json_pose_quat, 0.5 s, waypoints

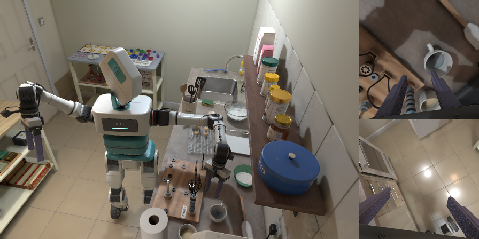R 487 -280 409, 34 0 -94, -66 -71 -25, 128. L 451 524 140, 23 -8 -97, 69 72 10, 52. Base. Camera 1213 342 1193, -79 0 -61, -3 100 4
{"right": {"position": [0.487, -0.280, 0.409], "rotation": [0.069, -0.909, 0.378, -0.161], "gripper": 0.128}, "left": {"position": [0.451, 0.524, 0.140], "rotation": [0.123, 0.375, 0.919, 0.006], "gripper": 0.052}, "base": [0.000, 0.000, 0.000]}

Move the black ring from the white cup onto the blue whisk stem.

{"left": {"position": [0.520, 0.562, 0.106], "rotation": [0.151, 0.163, 0.975, -0.024]}}
